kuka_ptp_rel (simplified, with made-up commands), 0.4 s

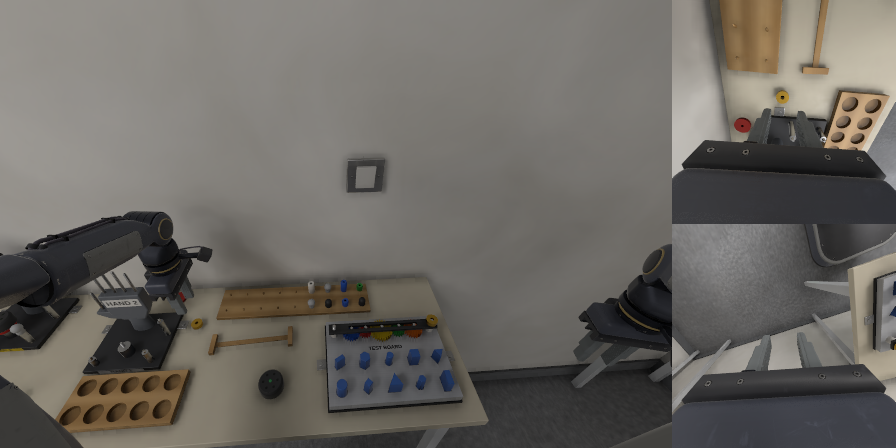R joints 0 1 -49 98 -13 67 -30, 274 -518 151, 1 1 -100, 27 96 1, 37. L joints 20 30 18 83 -31 70 96, 509 317 106, -1 0 -100, -100 3 1, 36. Torso joints 410. Base. Camera 59 -9 658, 79 -7 -60, -9 -100 0

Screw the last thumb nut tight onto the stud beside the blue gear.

R: PTP_REL {A1 0.68, A2 0.22, A3 -0.51, A4 -0.69, A5 0.09, A6 0.21, A7 -3.46}
L: PTP_REL {A1 0.45, A2 4.31, A3 -2.26, A4 2.91, A5 -1.88, A6 -7.36, A7 1.50}
